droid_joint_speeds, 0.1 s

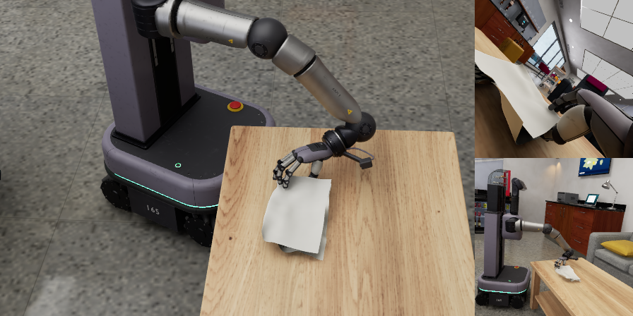R joints 95 -6 5 52 -51 -103 161, 485 -248 453, -21 -54 -81, -58 -60 55, 36, tips 16 18 104, 17 63 106, 4 71 105, -11 78 104. Torso joints 365. Camera 1108 -1379 1699, -42 61 -67, 85 53 -5

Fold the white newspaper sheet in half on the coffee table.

[0.10, 0.05, 0.04, 0.15, 0.02, 0.13, 0.00, 0.54, 0.000, 0.000, 0.000, 0.000, 0.000, 0.000, 0.000, 0.000, 0.000, 0.000, 0.000, 0.000, 0.000]
